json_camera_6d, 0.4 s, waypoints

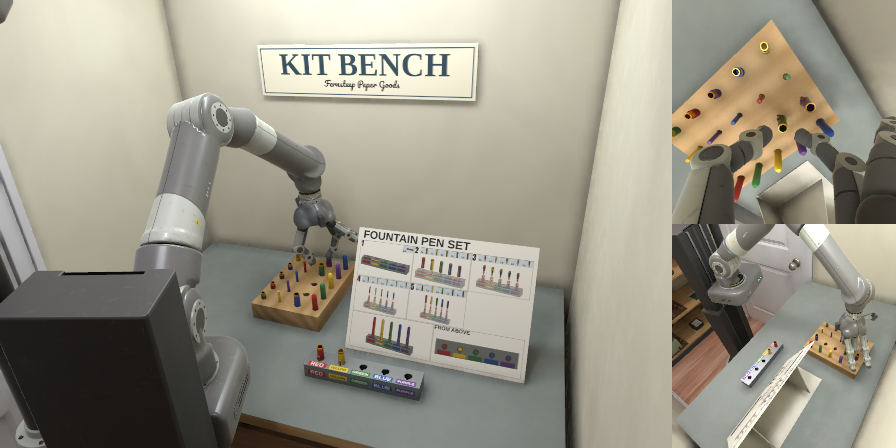R -45 88 1505, 13 87 48, 90 -31 32, 29, tips 0 -28 176, 30 123 159, 0 25 178, -30 122 159. Base. Camera 875, -6 -89 -45
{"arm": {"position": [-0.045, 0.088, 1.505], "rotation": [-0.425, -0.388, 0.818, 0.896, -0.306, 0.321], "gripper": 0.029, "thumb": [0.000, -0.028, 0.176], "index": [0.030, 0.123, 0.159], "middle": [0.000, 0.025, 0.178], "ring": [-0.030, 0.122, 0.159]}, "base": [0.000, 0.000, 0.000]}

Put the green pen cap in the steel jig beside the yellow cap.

{"arm": {"position": [-0.043, 0.112, 1.517], "rotation": [-0.425, -0.388, 0.817, 0.896, -0.307, 0.321], "gripper": 0.015, "thumb": [0.000, -0.020, 0.176], "index": [0.030, 0.125, 0.157], "middle": [0.000, 0.018, 0.178], "ring": [-0.030, 0.125, 0.157]}, "base": [0.000, 0.000, 0.000]}
